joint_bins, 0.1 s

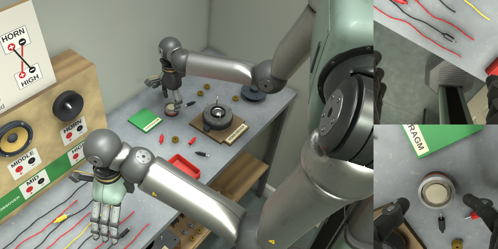R joints 15 2 10 74 33 -89 3, 527 -361 63, 0 0 -100, 69 -72 0, 68, tips 0 -43 145, 23 99 132, 0 43 147, -23 103 129. L joints 10 3 -10 104 11 -114 90, 501 194 201, 0 0 -100, 0 -100 0, 126, tips 0 76 145, 23 -74 147, 0 -74 147, -23 -74 147. Torso joints 923. Base. Camera 226 616 1001, 17 -67 -72, -97 -25 1

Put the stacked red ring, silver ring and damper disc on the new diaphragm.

130 126 133 121 125 135 127 139 128 128 128 128 128 128 128 128 128 128 128 128 128 128 128 128 128 128 128 255 128 128 128 128 128 128 128 128 128 128 128 128 128 128 128 128
